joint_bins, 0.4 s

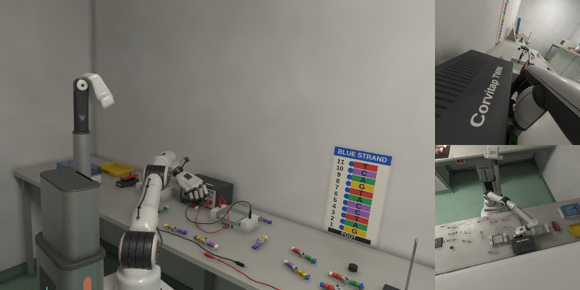R joints -46 59 41 -91 128 94, 679 357 32, 34 -16 -93, 1 -98 17, 0, tips 20 54 153, 26 79 157, 9 64 89, -15 61 80, -31 59 72. Torso joints 318. Base. Camera -521 -884 720, 71 68 -21, 70 -71 7

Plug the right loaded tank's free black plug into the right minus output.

128 132 121 125 132 124 1 128 128 128 128 128 128 128 128 128 128 128 128 128 128 128 128 128 128 128
